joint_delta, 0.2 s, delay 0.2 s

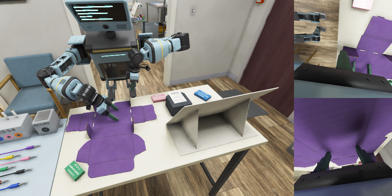R joints 115 26 -87 84 106 -60 140, 573 -9 19, -1 58 -81, -100 -2 -1, 78. L joints 143 37 -102 115 -71 75 -15, 444 103 98, 0 -16 -99, 100 -1 0, 0. Torso joints 343. Base. Camera 1202 92 618, -77 10 -62, 15 99 -2

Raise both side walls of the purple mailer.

R509474499496483507540492 L491508505487499508441540 B500500500
